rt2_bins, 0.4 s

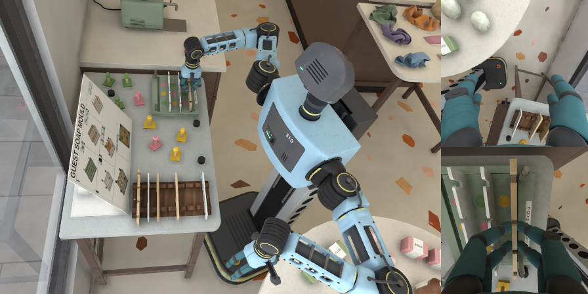R 209 -513 930, -3 -4 -100, -95 31 1, 2, tips 19 -9 130, 19 9 131, -19 10 131, -19 -9 131. L 344 296 1050, 0 0 -100, 100 -5 0, 112, tips 19 66 131, 19 -66 131, -19 -66 131, -19 66 131. Base. Camera 691 454 2031, -35 -46 -81, -90 41 16

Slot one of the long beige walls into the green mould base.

0 126 128 127 128 128 128 255 128 128 128 128 128 128 128 128 128 128 128 128 128 128 128 128 128 128 0 128 128 128 128 128 128 128 128 128 128 128 128 128 128 128
